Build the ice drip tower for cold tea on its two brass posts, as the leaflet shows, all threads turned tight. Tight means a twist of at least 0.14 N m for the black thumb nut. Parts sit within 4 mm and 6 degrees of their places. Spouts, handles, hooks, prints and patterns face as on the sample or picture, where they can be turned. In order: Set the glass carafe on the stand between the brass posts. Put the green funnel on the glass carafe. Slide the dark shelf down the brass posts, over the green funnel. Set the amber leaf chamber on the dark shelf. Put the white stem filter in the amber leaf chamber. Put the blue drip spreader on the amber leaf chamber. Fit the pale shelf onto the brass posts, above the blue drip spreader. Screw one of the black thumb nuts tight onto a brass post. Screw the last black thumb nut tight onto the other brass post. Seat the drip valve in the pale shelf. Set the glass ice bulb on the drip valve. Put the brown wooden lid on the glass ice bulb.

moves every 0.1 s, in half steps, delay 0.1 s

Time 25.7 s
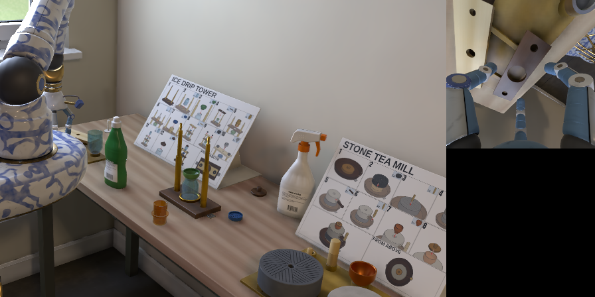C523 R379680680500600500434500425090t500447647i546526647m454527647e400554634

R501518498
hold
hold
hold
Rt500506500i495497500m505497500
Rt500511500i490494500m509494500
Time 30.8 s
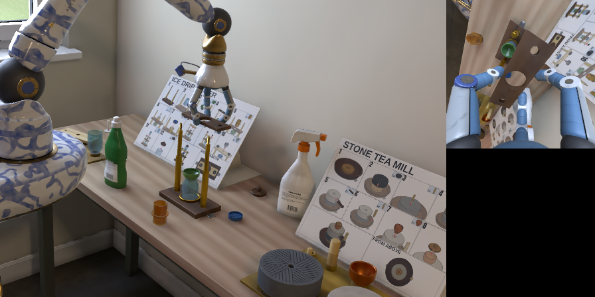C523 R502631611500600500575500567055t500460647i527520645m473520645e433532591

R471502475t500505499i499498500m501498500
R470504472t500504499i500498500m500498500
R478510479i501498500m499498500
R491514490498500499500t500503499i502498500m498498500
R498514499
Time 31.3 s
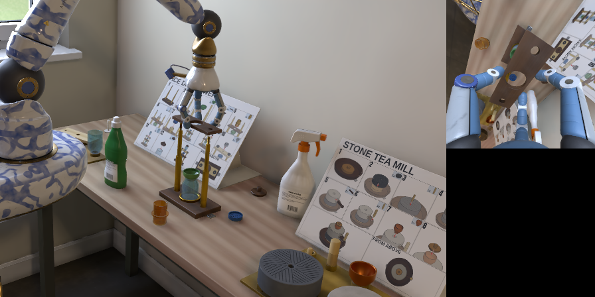C523 R496632606500600500574500567056t500460647i527521646m472521646e428529588

R499514502t500505499i498496499m502497499
R500516500t500508499i494495498m506495498
R501520498t500510498i492494497m509494497
R500518500i493495498m507495498
Rt500507499i497496500m503497500
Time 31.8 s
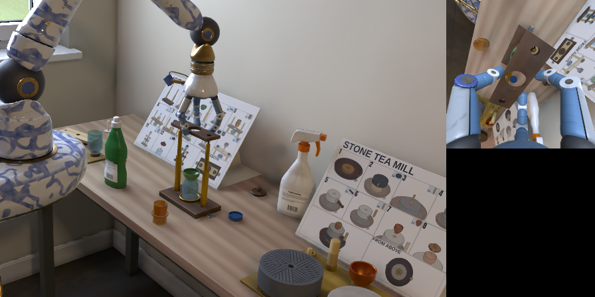C523 R496637606500600500575500567054t500461647i526520645m474520645e430530589

Rt500506499i501497500m499497500
Rt500504500i502497501m497498501
Ri503497500m497498500
R498500499t500503500i504498501m496498501
R498502499502498501500t500503499
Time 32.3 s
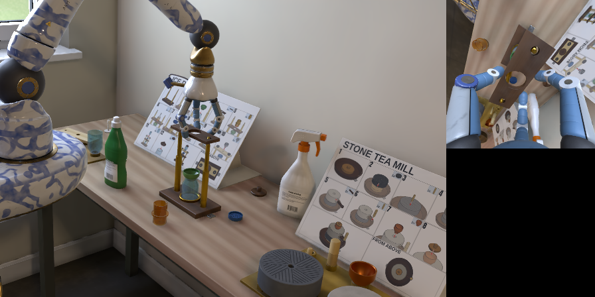C523 R495638606500600500574500567054t500460647i526520646m474520645e430530589

R498504499i504498500m496498501
R501506498i503498500
R500508500m497498500
R500508500i499498499m501497499
R500506500t500506499i495496499m505496499
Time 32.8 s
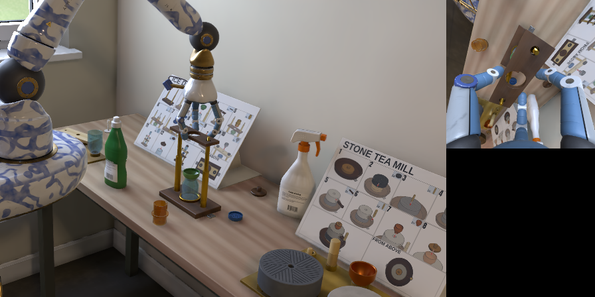C523 R495639605500600500574500567058t500460647i529520646m471520646e431530589

Rt500508499i493495498m507495498
Rt500509498i492495498m508495498
Rt500507499i496497499m504497499
Rt500505499i500498500m500498500
R500508500t500504499i502498500m497498500
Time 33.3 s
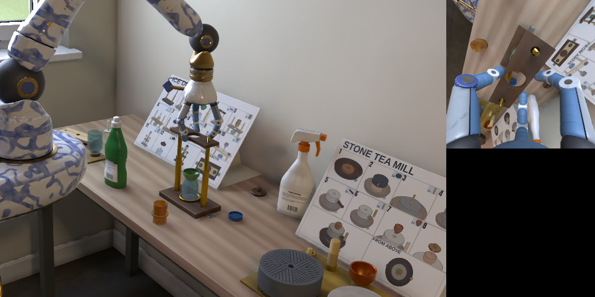C523 R495640605500600500574500567053t500461647i525520645m475520646e431531589

R500526500i503498500m497498500
R500540500t500503499i503498500m497498500
R500546500i503498501m497498501
R498550499i501497500m499498500
R498550499t500507499i496496499m504496499e521520520
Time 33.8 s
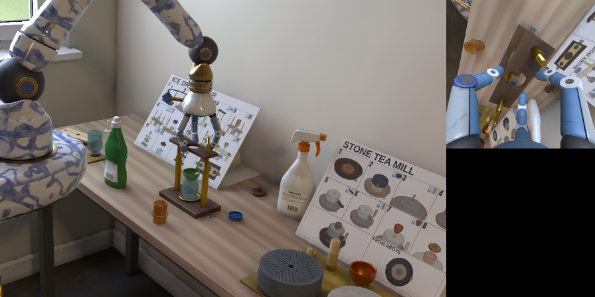C523 R495649606500600500574500567057t500460647i528521646m472520646e435533591

R500542500t500508499i494495498m507495498
R500530500
R501518498t500506499i498497499m502497499
R498508499t500505499i500498500m500498500
Rt500504499i501498500m498498500
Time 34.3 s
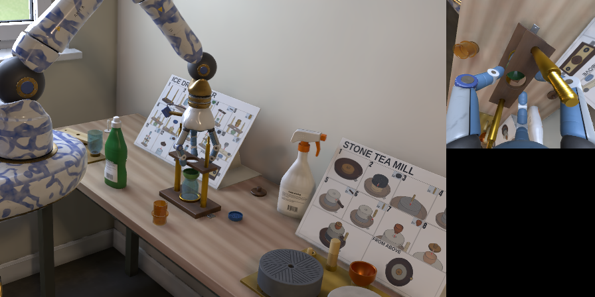C523 R495658605500600500574500567054t500461647i526520645m474520646e439538594

Ri502498500m498498500
Rt500503499i503498500m497498500
Rt500502500i501499500m499499500
Rt500501500i499500500m501500500
Rt500499500i500501500m500501500
R500498500t500498500i501501500m499501500
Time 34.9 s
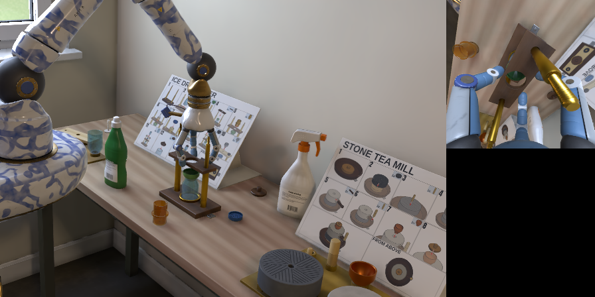C523 R495658606500600500574500567057t500460647i527521646m472521646e439538595

R500496500t500498500i502501500m498501500
R500494500t500497500i503501500m497501500
R501478498t500493500i510503501m490504501
R501454498i511503501m488503501
R499428497i510502501
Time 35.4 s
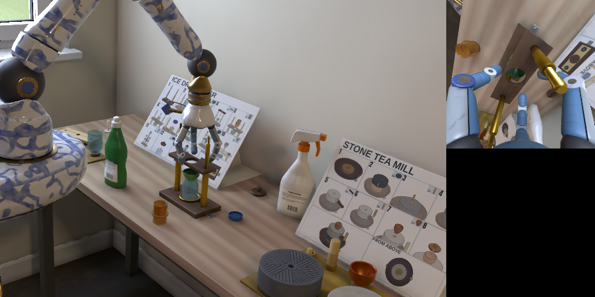C523 R495654605500600500574500567069t500454647i533524646m467524647e438537594

R497406497i506500500m494500500
R493400489
R486404478
R480426465
R474456455
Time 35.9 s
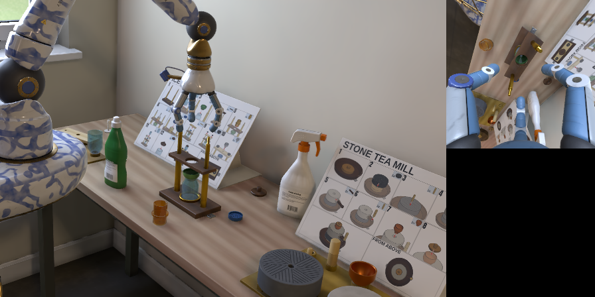C523 R493630602501600501574499567080t500451647i541524647m459524647e426527586

R468494446
R461530435
R459554430
R460568433
R464580441
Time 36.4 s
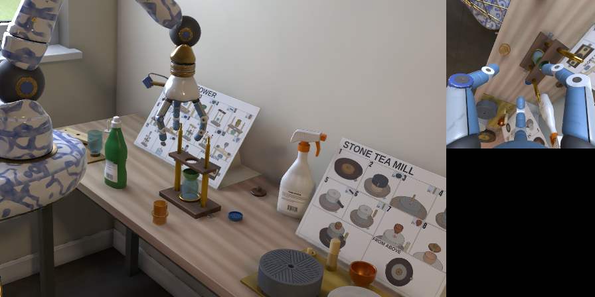C523 R483635585500600501574499567080t500451647i541524647m458524647e419523578

R467588450
R474596459
R481598470
R488594481
R493576489
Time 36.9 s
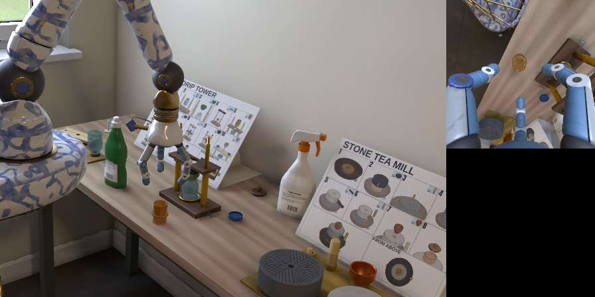C523 R477658575500600500574500567080t500451647i541524647m458524647e432528579

R497550497
R500522500t500501500
hold
R500498500500502500500
hold
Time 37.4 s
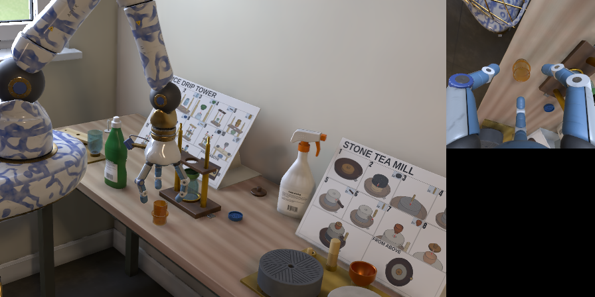C523 R476670573500600500574500567080t500452647i541524647m458524647e441534579

hold
R501520503t500506500i495497500m505497500
R503538503t500511500i490494500m510494500
R504540501t500512500i490494500m510494500
R502530501t500511500i490494500m510494500
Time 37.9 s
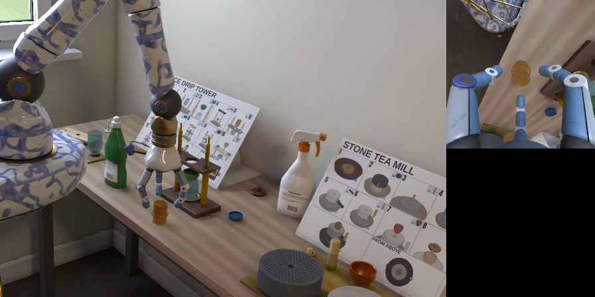C523 R476674574500600500575500567070t500457647i537522647m462522647e445537579

R500518500t500504499i496497499m504497499
Rt500503500i499499500m502499500
Rt500502500i499500500m501499500
Rt500505499i495497499m505497499
Rt500503500i498499500m502499500
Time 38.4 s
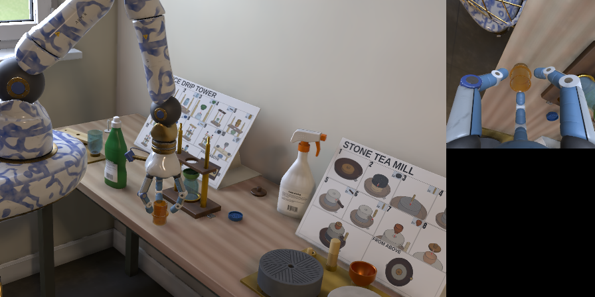C523 R477678574500600500575500567050t500468647i529517646m471517647e449539578

Rt500505500i497498500m504498500
Rt500504501i497498501m503498501
Rt500505500m504498500
Rt500506500i496498500m504497500
Rt500506500i495497500m505497500
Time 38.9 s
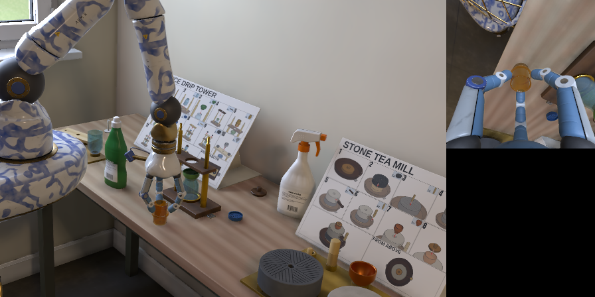C523 R477678574500600500575500567038t500475647i524514647m476514647e449539578

Rt500506500
Rt500502499i499499499m502499499
Rt500506497i493496496m508496496
Rt500511495i486492493m514492493
R500496500t500513494i483490492m517490492
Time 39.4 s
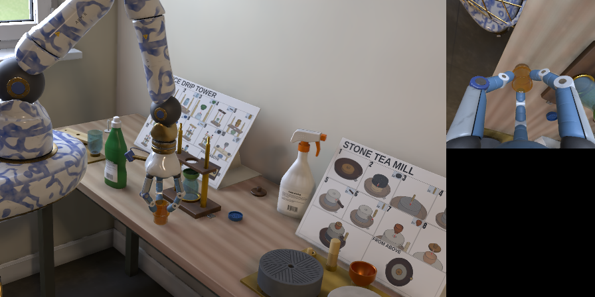C523 R477678574500600500575500567031t500479647i522513646m479512646e449539578

R500472500
R501444503
R502418505
R505402510
R511398517
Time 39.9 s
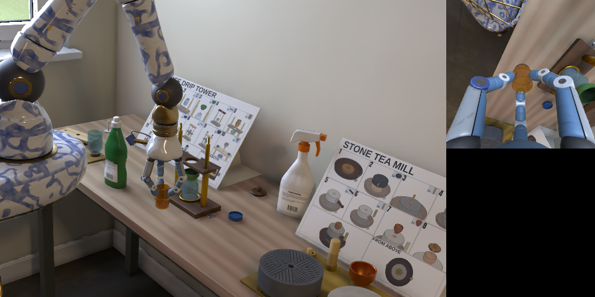C523 R477664575500600500574500567030t500480646i522512646m479512646e439533579

R517400525
R523406538
R528412548
R536424559
R541438570i483492493
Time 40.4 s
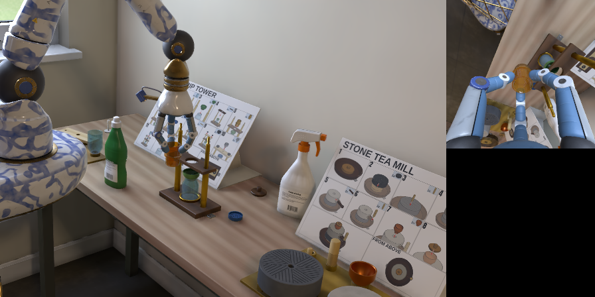C523 R482639584500600500574500567030t500480646i522512646m479512646e422524578

R544458575
R542478572e520516539
R533508556
R522534540501500498500
R512548521
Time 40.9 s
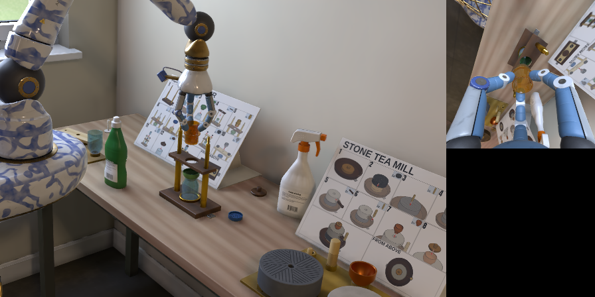C523 R492633601499600500574501567030t500480646i522513646m479512646e425527586

R505548510
R503532503
hold
R498500499
hold
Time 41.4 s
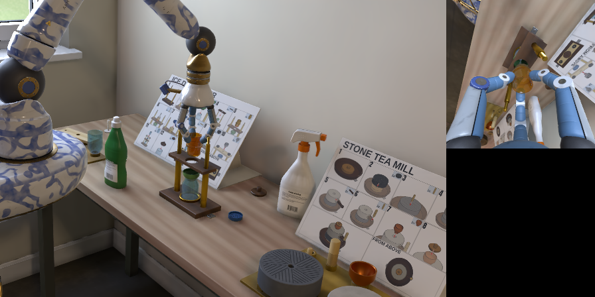C523 R493642604500600500574500567030t500480646i522513646m479512646e430530590

R498502499
R498512499m517492492
R497522497
R497522497
R498516499
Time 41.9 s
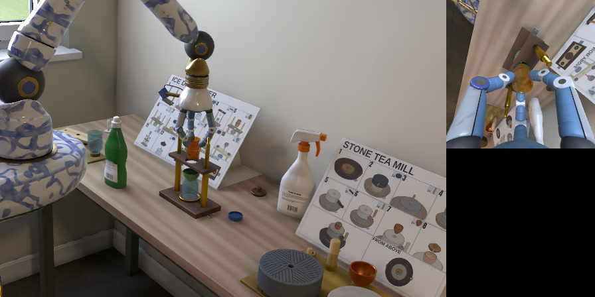C523 R493644603500600500574500567030t500480646i522513646m479512646e431531590

R500516500
R500522500
R498528499
R500526500
R500516500
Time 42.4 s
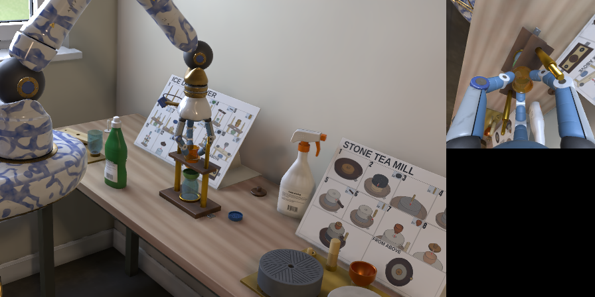C523 R493651603500600500574500567030t500480646i522513646m479512646e434533592

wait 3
Rt500508496i487494494m513494494
Rt500503499i495498499m505498499
R500498500t500499500i501500500m499500500
Rt500499500i501501500m499501500
R500496500t500498500i501501500m499501500
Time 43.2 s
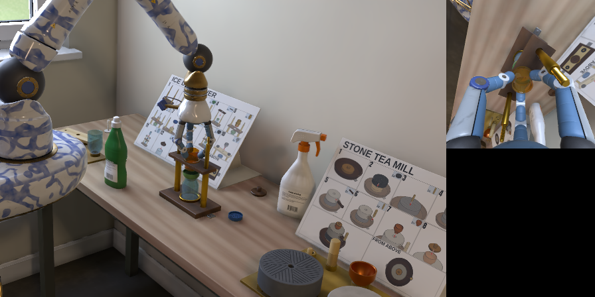C523 R493652603500600500574500567032t500479646i523513647m478513647e435534592

R500490500t500498500i502501500m499501500
R500466500t500493500i505503500m495503500
R499440502t500491500i506503500m494503500
R495416507i503502500m496502500
R490404516i500499500
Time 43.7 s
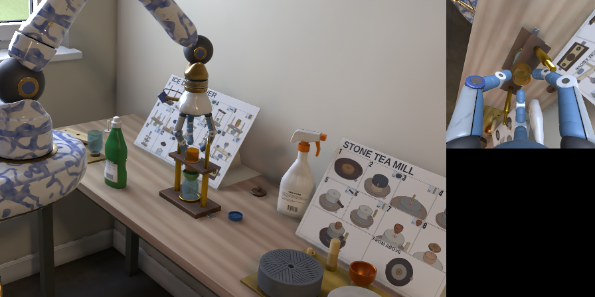C523 R493647603500600500574500567041t500474646i526516647m475515647e431531590

R478410532i499499500
R466426547499502502500
R454454564
R447482579500502500500
R440506585500504500500
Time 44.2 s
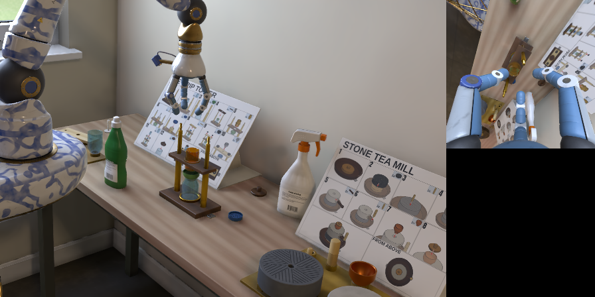C523 R487625611500600500575500566048t500468646i528516647m472516647e419524586

R440522585
R441534583
R441544583502502501500
R442548581
R445550578502502501500
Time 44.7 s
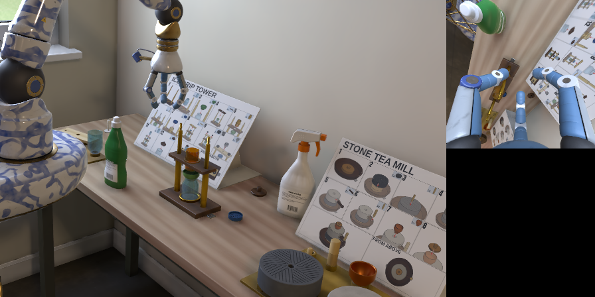C523 R469631636500600500577500564048t500468646i528516647m472516647e415526594

R444552580
R447550577500502500500e488528557
R445550576500502500500
R444552580503502499500
R445552578503502499500
